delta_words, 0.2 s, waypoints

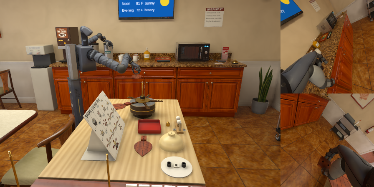R -53 491 2214, 1 100 -2, 99 0 10, 28, tips 16 25 124, 24 67 125, 7 68 125, -10 43 56, -22 42 51. L -423 261 2774, 14 98 10, -82 17 -55, 37, tips 15 -11 124, 15 -82 125, 7 -43 74, -10 -40 66, -22 -39 60. Base. Camera 1437, 0 32 95, 100 1 0

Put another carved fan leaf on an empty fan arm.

R near 1 close 15t504531489i498484495m499486495r500500500l501500500 L left 1 up 1 near 1 tipaway 0 open 1t500500500i500500500m500500500r500500500l500500500 B532498427
